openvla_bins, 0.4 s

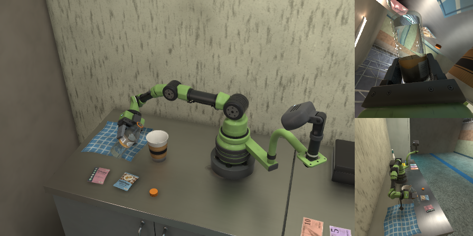R -199 82 1464, -14 85 -50, 77 42 49, 56. Camera 1867, -3 -83 -56

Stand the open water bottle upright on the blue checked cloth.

98 116 142 127 200 147 140
